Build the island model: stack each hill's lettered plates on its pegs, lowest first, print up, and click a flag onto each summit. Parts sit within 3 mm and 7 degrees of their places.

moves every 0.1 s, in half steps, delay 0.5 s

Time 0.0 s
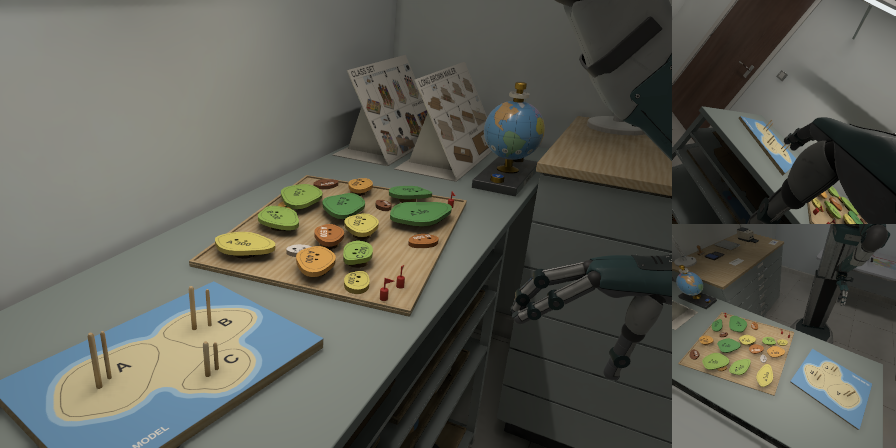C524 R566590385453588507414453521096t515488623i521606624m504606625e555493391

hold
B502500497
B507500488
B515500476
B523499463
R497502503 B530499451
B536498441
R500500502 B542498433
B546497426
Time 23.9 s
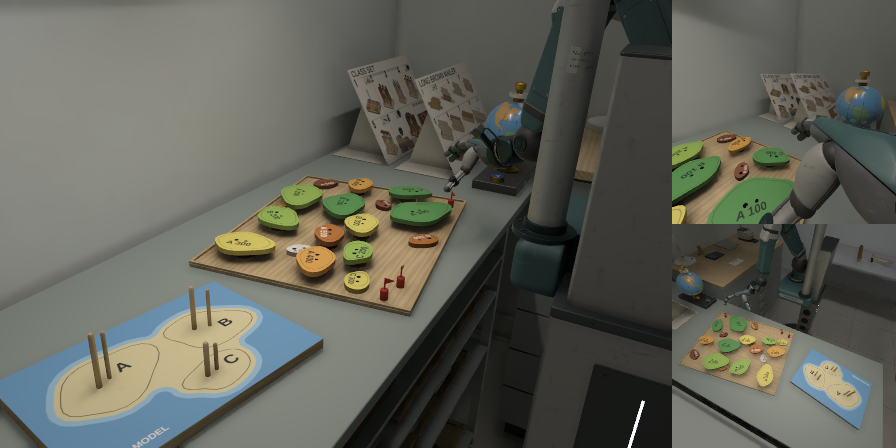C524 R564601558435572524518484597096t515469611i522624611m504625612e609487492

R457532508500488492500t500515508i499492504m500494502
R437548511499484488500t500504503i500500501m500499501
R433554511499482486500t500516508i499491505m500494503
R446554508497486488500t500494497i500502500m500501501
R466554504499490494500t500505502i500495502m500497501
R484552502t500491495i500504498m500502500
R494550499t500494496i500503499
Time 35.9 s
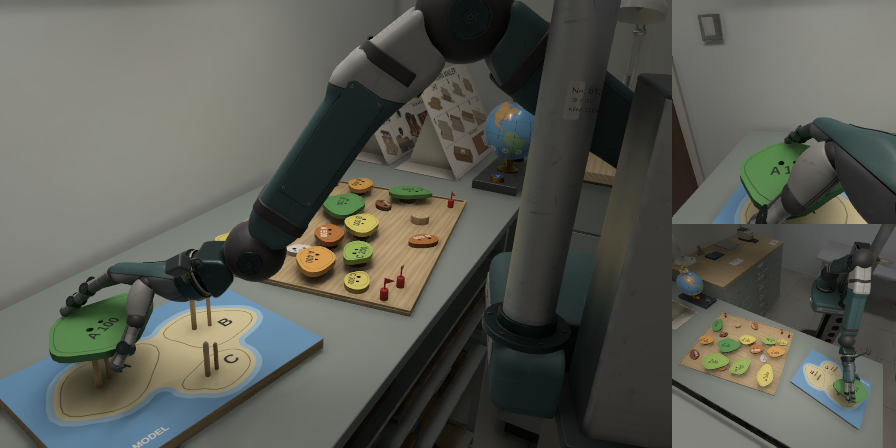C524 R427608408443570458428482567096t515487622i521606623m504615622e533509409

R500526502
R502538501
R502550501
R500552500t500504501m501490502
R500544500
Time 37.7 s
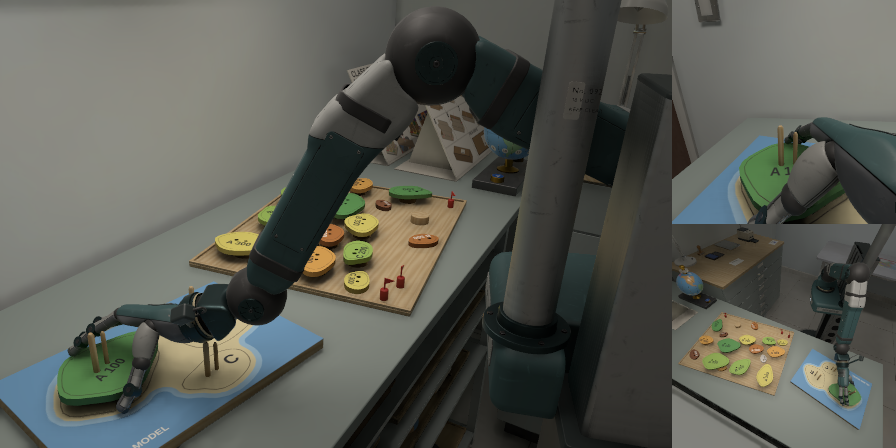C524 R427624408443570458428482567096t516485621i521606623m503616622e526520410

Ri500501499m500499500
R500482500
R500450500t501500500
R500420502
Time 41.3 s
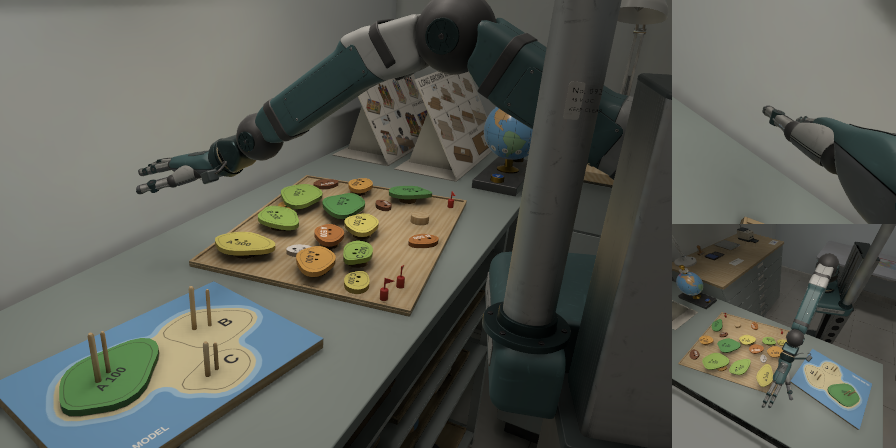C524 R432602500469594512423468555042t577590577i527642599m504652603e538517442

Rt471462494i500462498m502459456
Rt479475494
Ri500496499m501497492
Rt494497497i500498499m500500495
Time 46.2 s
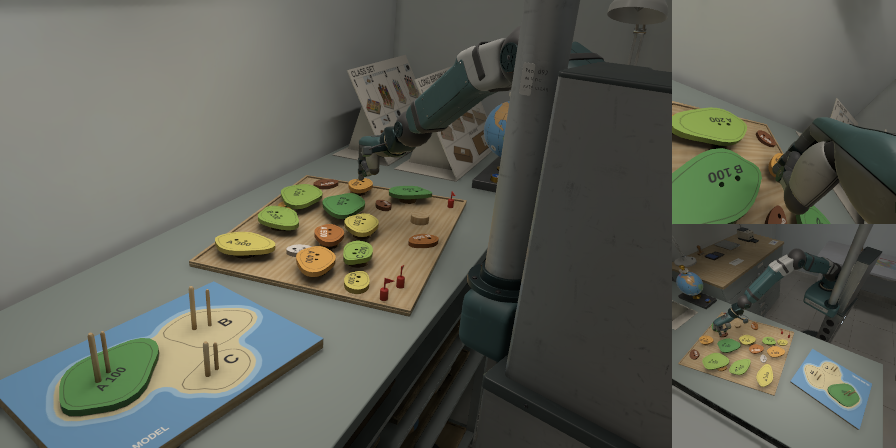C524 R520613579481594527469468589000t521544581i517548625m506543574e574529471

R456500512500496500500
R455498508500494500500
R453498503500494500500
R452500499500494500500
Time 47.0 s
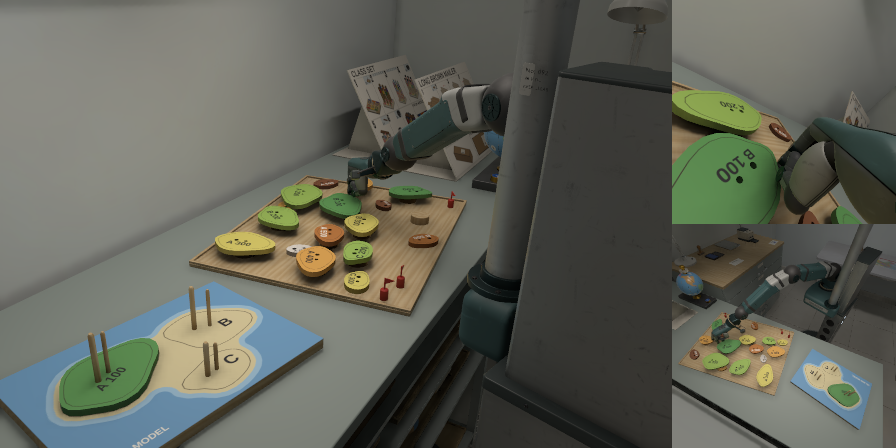C524 R513626584481594527467468589000t521544581i517548625m506543574e570546474

R478500493
R491500496
hold
hold
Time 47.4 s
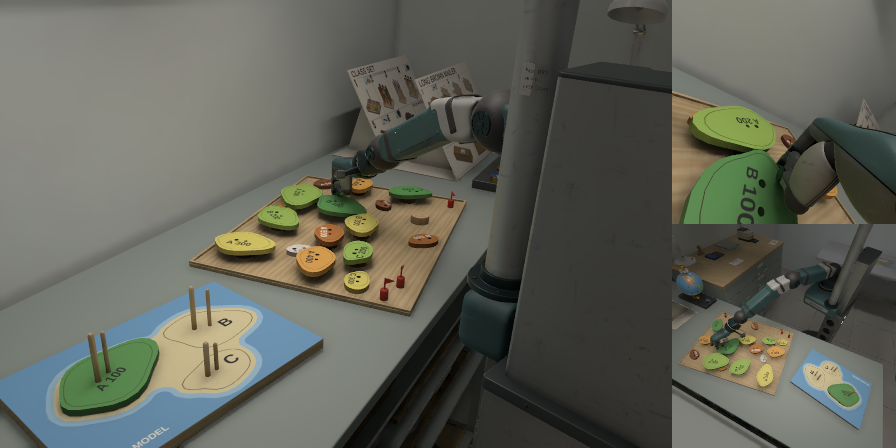C524 R503626583479594526463468587000t521544581i517548625m506543574e566552473

R509470494499504504500
R522440487495512513500
R548424468489528533500
R571432451483540549500
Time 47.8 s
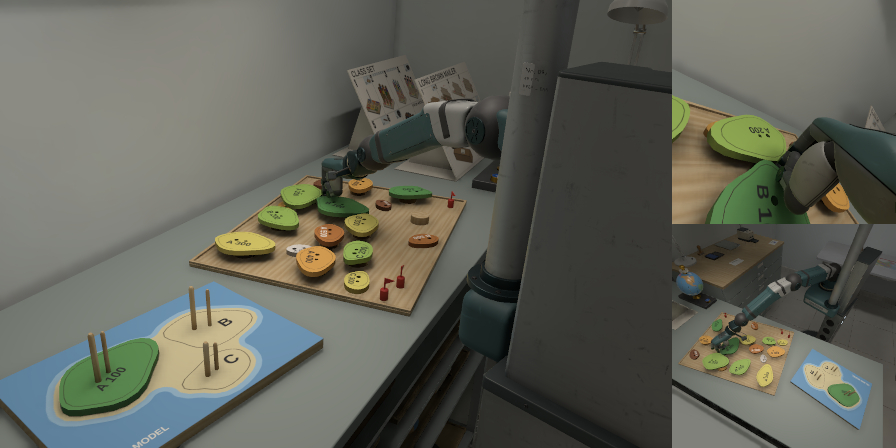C524 R498626581479594526461468586000t521544581i517548625m506543574e564554472

R583436444479546558500
R583440444479546558500
R569452451483538549500
R552466465488526536500
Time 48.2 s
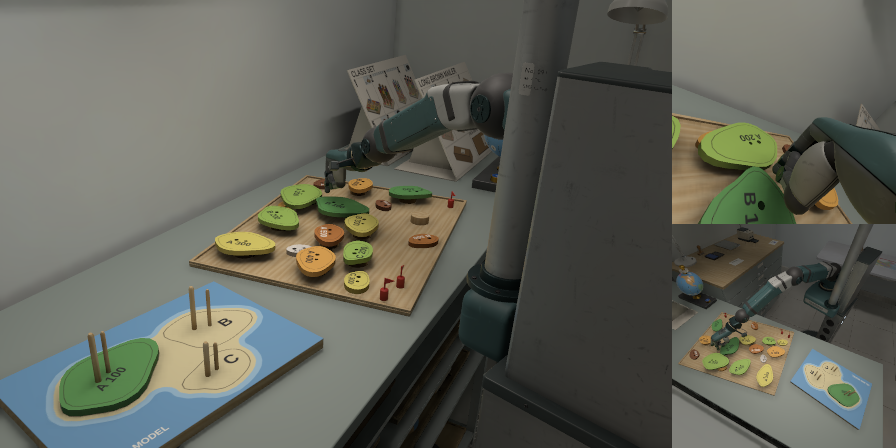C524 R501619579474593525468467589000t521544581i517548625m506543574e565545472

R527482482492514520500
R511494493
hold
R500500502500500500500
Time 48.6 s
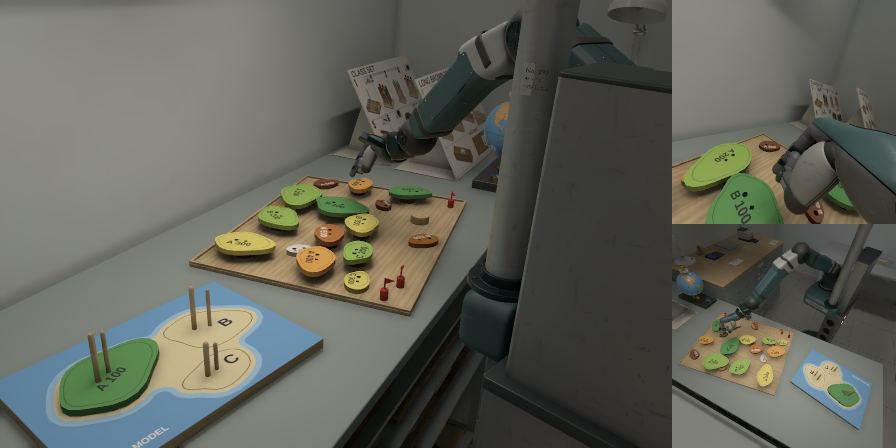C524 R516605568447581526509475597000t521544581i517548625m506543574e573519466

Ri500501500
R500500500t499500509i499513503m500501504
Rt496486532i497541503m498512524
Rt497458542i498570492m497546540
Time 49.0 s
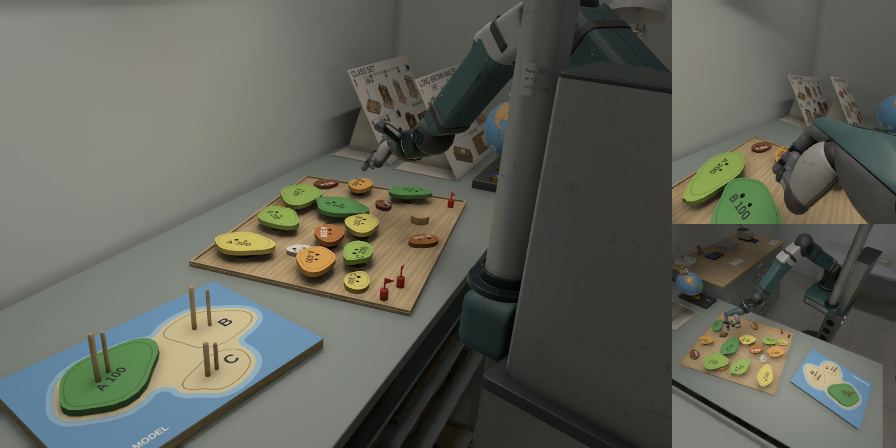C524 R521602565439575527521482596000t521544581i517548625m506543574e577511463

Rt496429523i504566484m498577530
Rt496432497i506546481m500575509
Rt497458485i506522484
Rt498482487m501518493
Rt500492493
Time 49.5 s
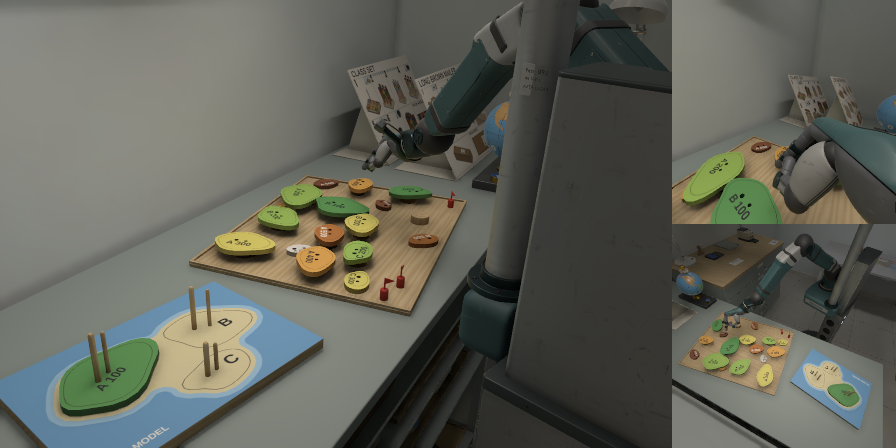C524 R521602565439574528521482596004t519540601i515569629m506548590e577511463

Rt501497497
R496502501t501503503i500493506m500494506
R478514503500498502500t500512510i500488510m500488510
R454530505501496504500i500488510m500487510
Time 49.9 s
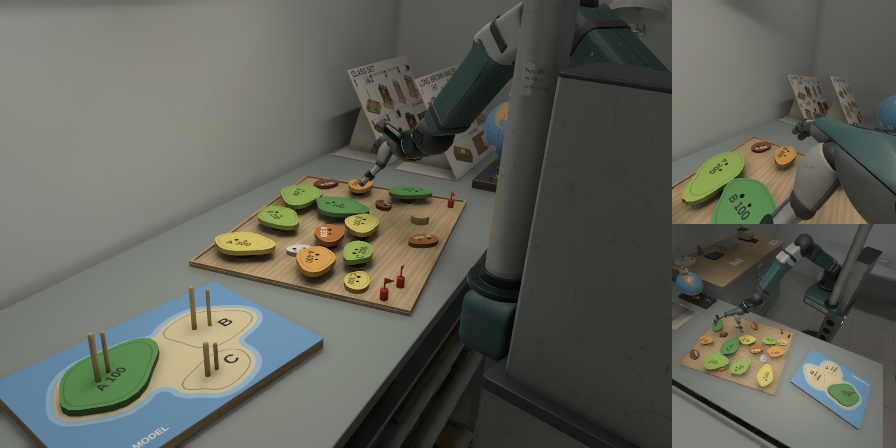C524 R521602565439574528521482596096t515469612i521628609m504628610e577511463

R434544507501494504500t500510507i500494504m500493504
R426550509503492505500t500503502m500499500
R440552508t500498498i500497501m500499500
R460552505501496504500t500497498i500498502m500498502
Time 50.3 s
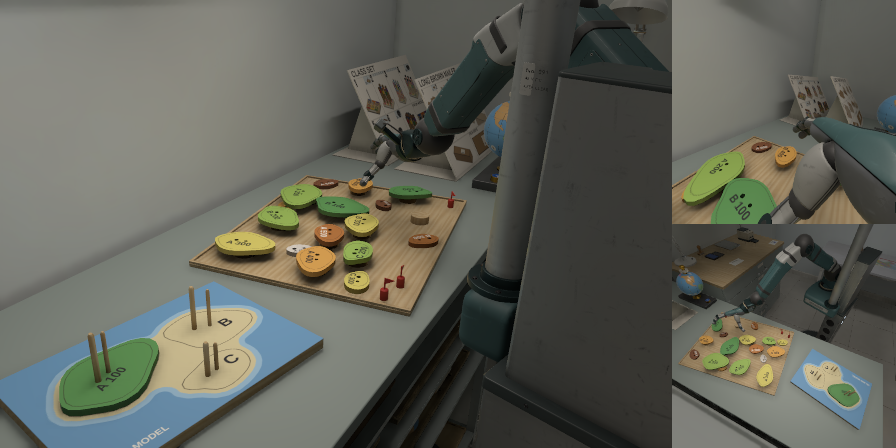C524 R520602565439574527521482596096t515466609i521627610m504628612e577512463

R482550502t500500499m500498502
R494550499t500503502i500501500m499500500
R500548498t500505502i500497501m500498500
R500544500t500501501i500499500m500499500
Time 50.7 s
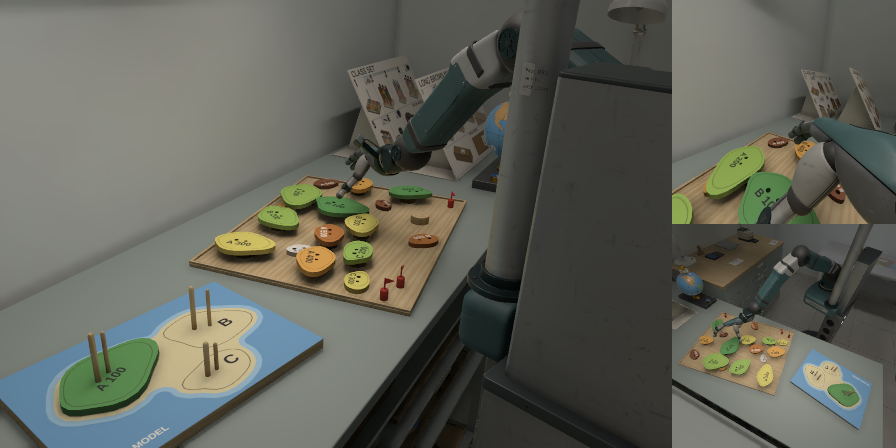C524 R507611566436572525517481597096t515477617i521618617m504618618e571521466

R502528500t501500500
Rm500501500
R502500500t499500500i500501500
Rt499500500
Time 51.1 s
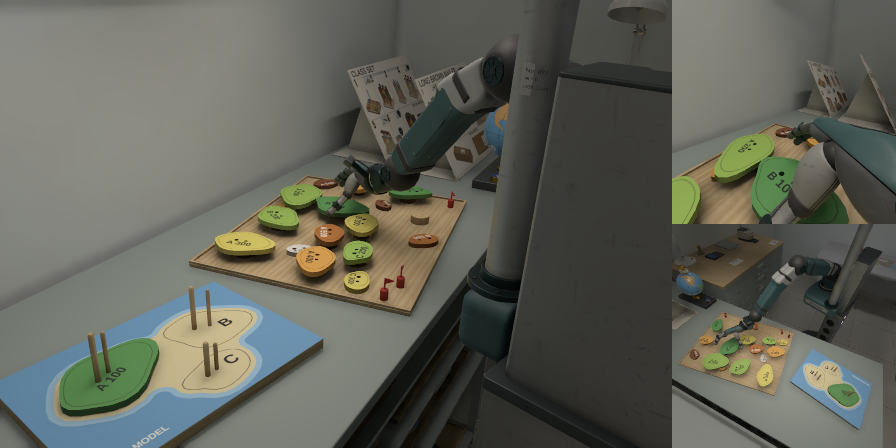C524 R503622567435572524516481597096t515477617i521616618m504617619e567531469

Rt500505503i500495503m500494504
Rt500512506i500487507m500488506
Rm500488505
Rt500511504i500489504m500489502
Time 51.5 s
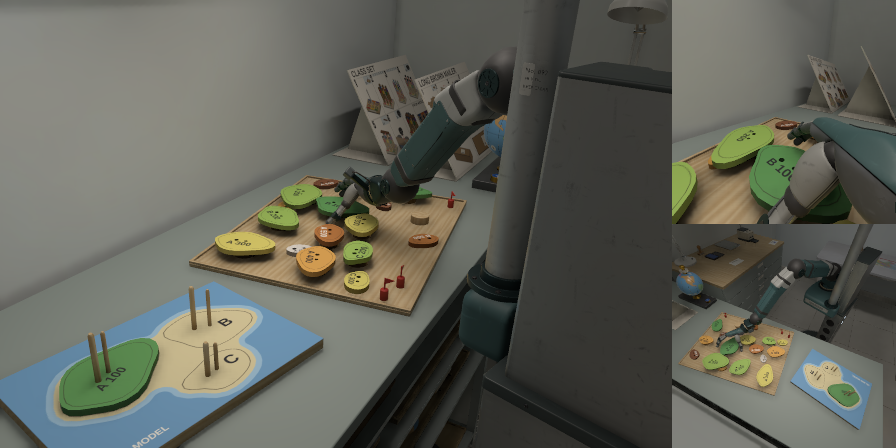C524 R503626567435571525516481597096t516478617i521615618m504616619e566536470

Rt500505502i500496502m500497501
Rt500499500
Rt500503501i499500500m500497501
Rt500509502i499496501m500494501
Rt500512503i499494502m500493501
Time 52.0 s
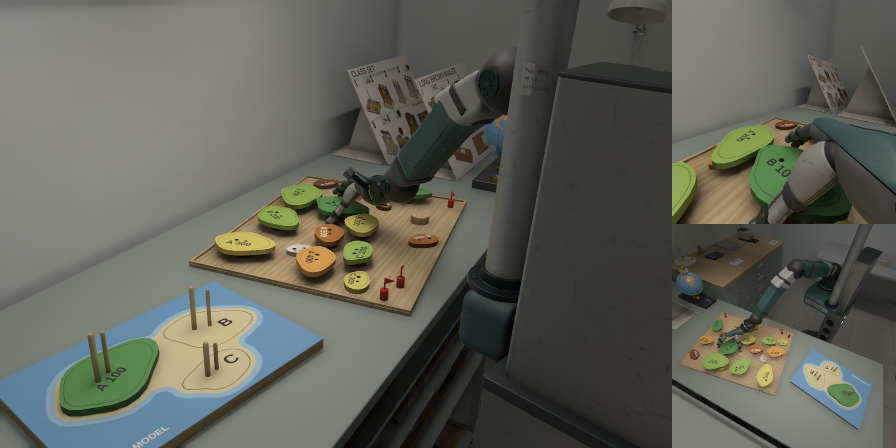C524 R503626567435571525516481597096t515486622i521606624m504607624e566536470

hold
Rt499511503i500492501m501488501
Ri500494500m501487500
Ri500496500
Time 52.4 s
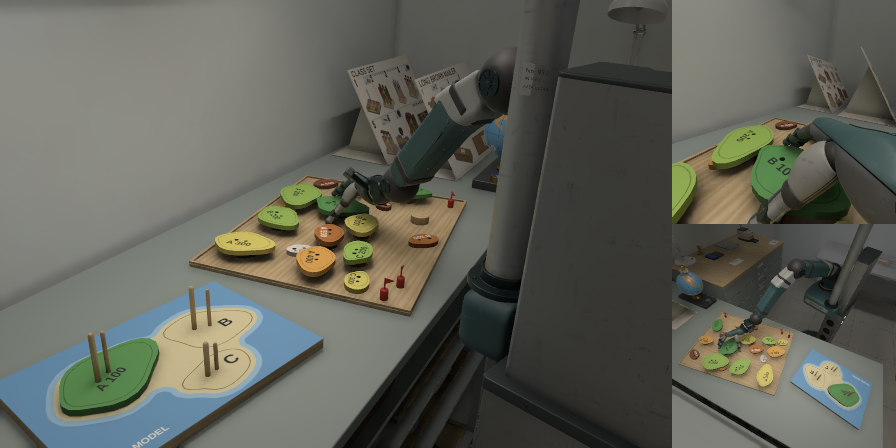C524 R503626567435571525516481597096t515487623i521602625m504606625e566536470

R500496500i499499500m501489501
R500476498
R497452495
R491440478500498500500
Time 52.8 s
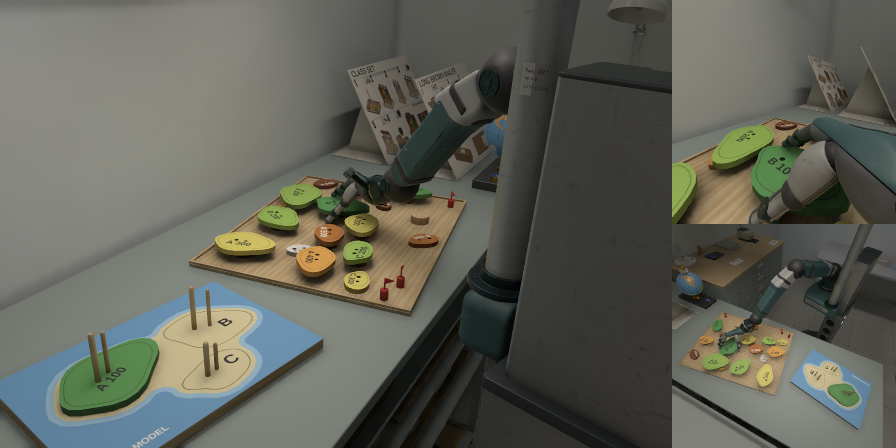C524 R503626567434571525516481597095t516492624i521597627m504606625e566536470

R481446455500494500500
R466460424500490500500
R453470396500486500500
R445474379500482500500
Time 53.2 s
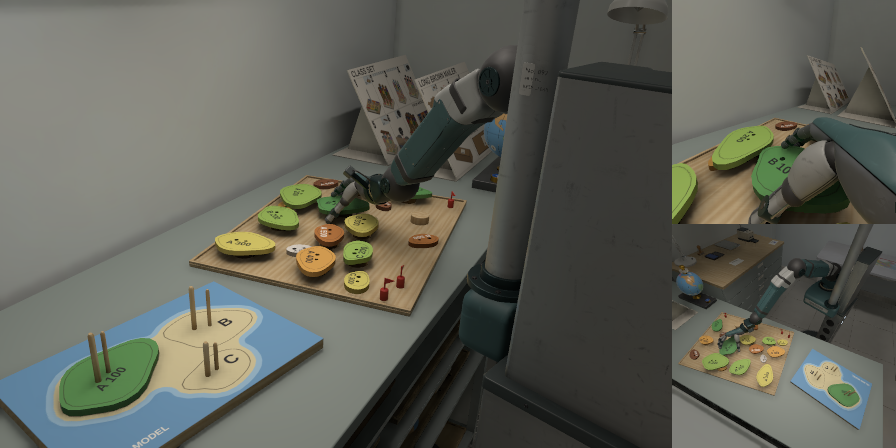C524 R503625567435571525516481597095t515492624i521595626m504607625e567534470

R442474374500482500500
R442474372500480500500t498510502i500499500
R442474372500480500500
R442474374500478500500
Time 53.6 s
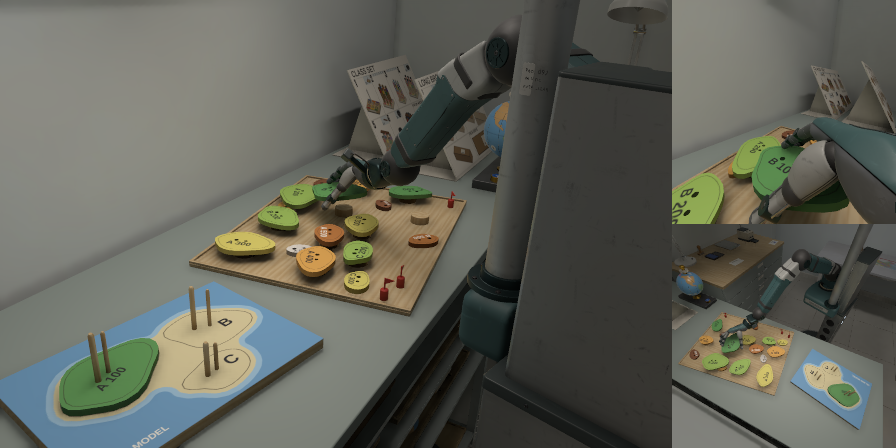C524 R500614558433571522512481597095t515492624i521595626m504607625e566523464

R443476380500480498500
R452480400500482500500
R464486426500486500500
R478494458
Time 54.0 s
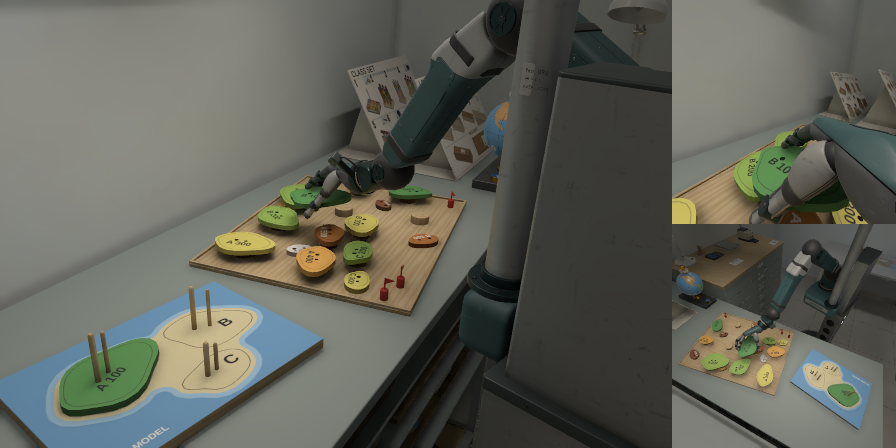C524 R490609533431571514500481598094t515492624i521595626m504607625e562511454

R490496482
R497500495
hold
hold
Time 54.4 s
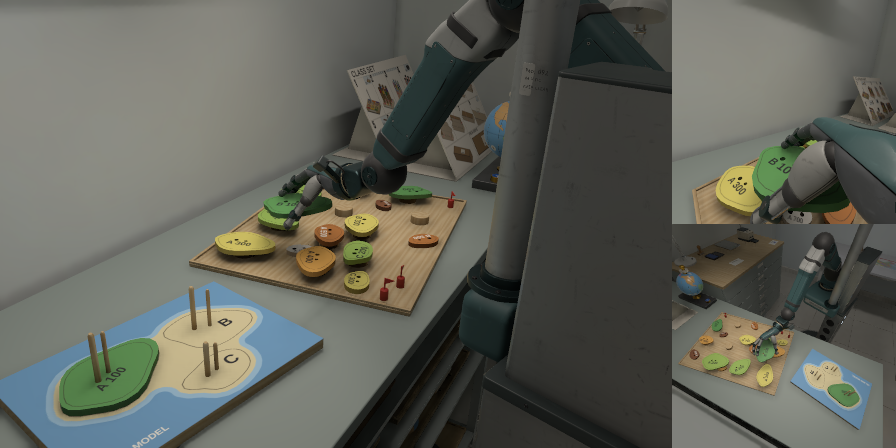C524 R480604510430571505487480597093t514493625i521595626m504607625e560503444

hold
B502500504
B509500513
B519500528
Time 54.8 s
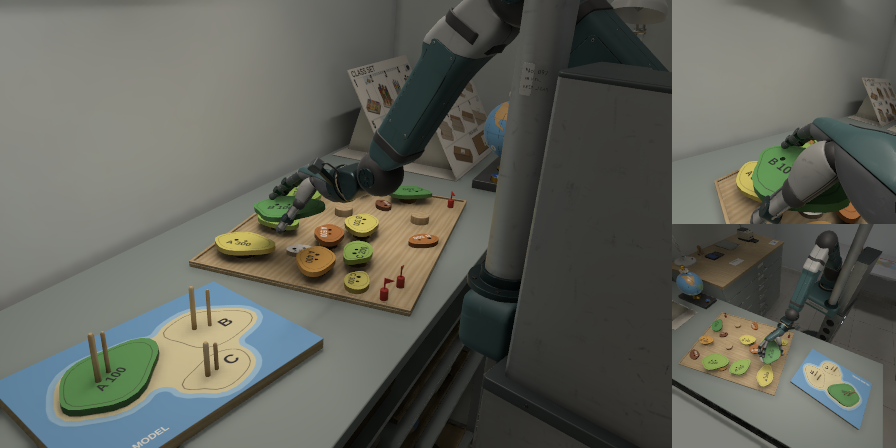C524 R477604505430571503484480597093t514493625i521595626m504607625e559502441

R500500500t500508502i499499500m501487501 B530501541
B539502552
B546502562
R500498500 B550503569
R500498498500500500500 B552503574
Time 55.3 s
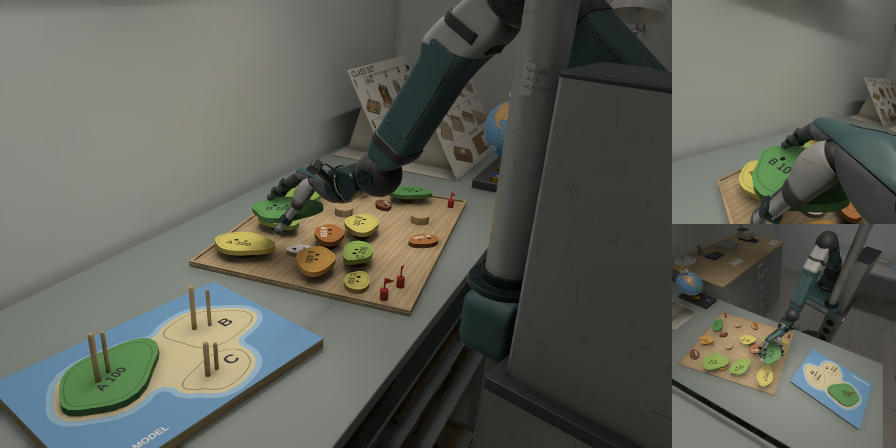C524 R476604503430571502482480596093t514493625i521595626m504607625e559502441

B553503577
B552503575
B548503570
R500500500 B541502561
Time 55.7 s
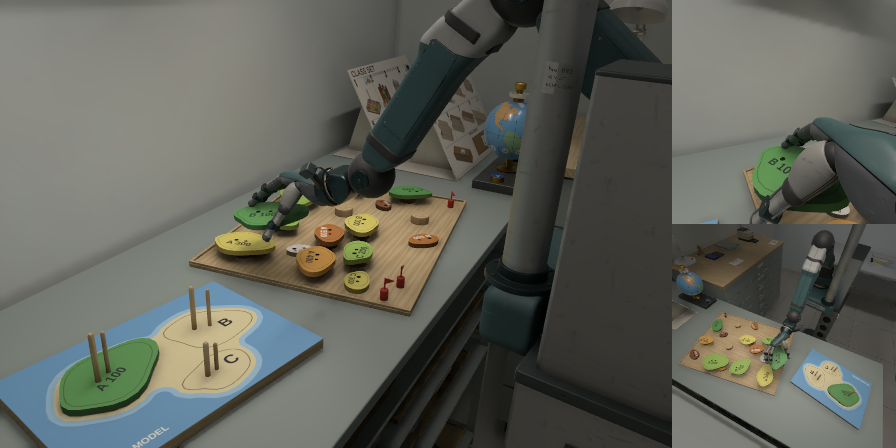C524 R469604495431571491468481593095t514492624i521595626m504607625e561502447

B533502549
B524501536
R500500500 B514501520
R500500502 B504500511
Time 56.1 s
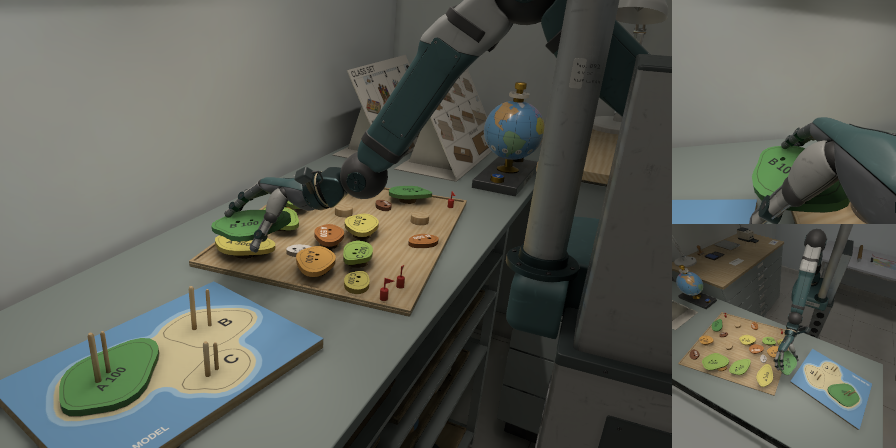C524 R463603483434571476449481584095t514492624i521595626m504607625e562502455

R502500501 B500500519
R501498498 B499500535
B500500543
B500500535
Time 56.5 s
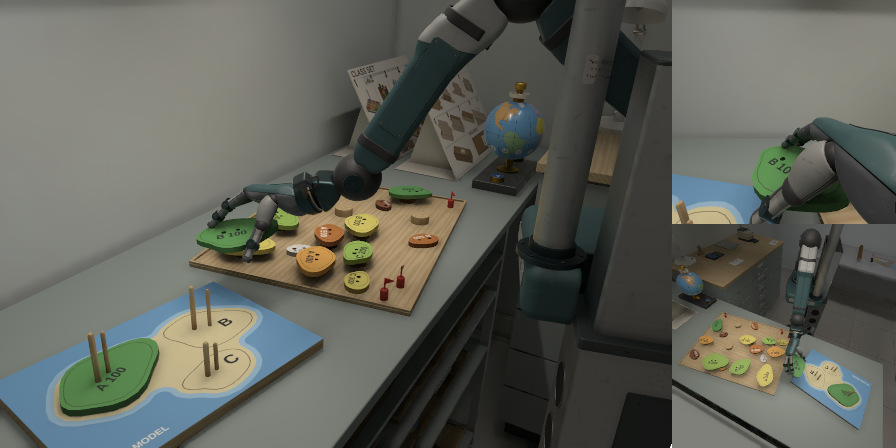C524 R460604473438571467437481575095t514492624i521595626m504607625e562502460

hold
R501500504
hold
hold
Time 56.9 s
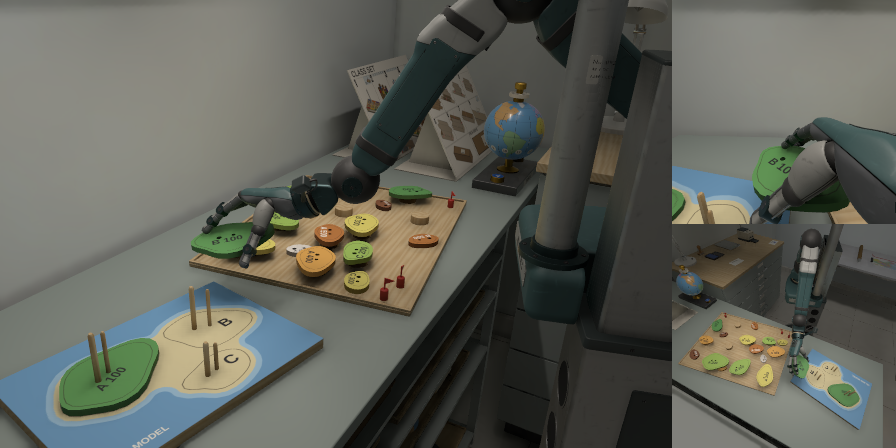C524 R458604466440571464433481572095t514492624i521595626m504607625e561502458

hold
R491500471495498505500
R483500442490494510500
R479500429489494513500
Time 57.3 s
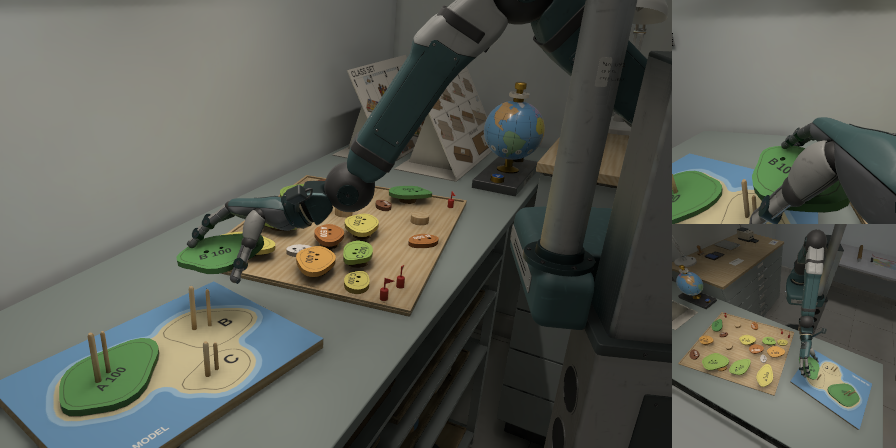C524 R457604456442571460429481568095t514492624i521595626m504607625e560502455

R481498437489494513500
R489498461
R496500482
hold
